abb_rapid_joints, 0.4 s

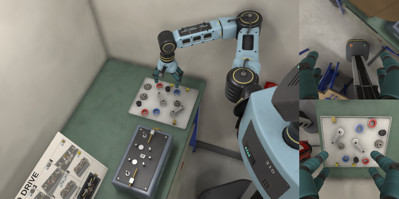R joints 87 127 -92 121 92 -83 29, 238 -522 1042, 4 5 -100, 81 -58 0, 79, tips 19 -47 131, 19 48 131, -19 48 131, -19 -48 131. L joints 112 51 -85 117 -67 103 -20, 378 162 1217, 0 0 -100, 0 -100 0, 112, tips 19 66 131, 19 -66 131, -19 -66 131, -19 66 131. Torso joints 795. Base. Camera 419 207 1978, -7 -57 -82, -96 25 -10
T_ROB_R: MoveAbsJ [87.0,126.6,-92.3,120.9,92.0,-83.0,29.4], vmax, fine, tool0;
T_ROB_R: g_MoveTo 78.7;
T_ROB_R: Set_thumb [18.6,-46.7,131.3];
T_ROB_R: Set_index [18.6,48.2,131.4];
T_ROB_R: Set_middle [-18.6,48.2,131.4];
T_ROB_R: Set_ring [-18.6,-48.3,131.4];
T_ROB_L: MoveAbsJ [112.1,50.5,-84.8,117.0,-66.9,102.9,-20.1], vmax, fine, tool0;
T_ROB_L: g_MoveTo 111.7;
T_ROB_L: Set_thumb [18.6,66.1,131.0];
T_ROB_L: Set_index [18.6,-66.1,131.0];
T_ROB_L: Set_middle [-18.6,-66.1,131.0];
T_ROB_L: Set_ring [-18.6,66.2,131.0];
Set_torso [794.9];
Set_base [0.0,0.0,0.0];

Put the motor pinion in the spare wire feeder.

T_ROB_R: MoveAbsJ [78.9,122.8,-108.4,125.7,69.5,-70.4,41.0], vmax, fine, tool0;
T_ROB_R: g_MoveTo 44.6;
T_ROB_R: Set_thumb [18.6,-27.7,131.3];
T_ROB_R: Set_index [18.6,30.9,131.4];
T_ROB_R: Set_middle [-18.6,30.9,131.4];
T_ROB_R: Set_ring [-18.6,-30.9,131.4];
T_ROB_L: MoveAbsJ [112.1,50.5,-84.8,116.8,-66.9,102.9,-20.2], vmax, fine, tool0;
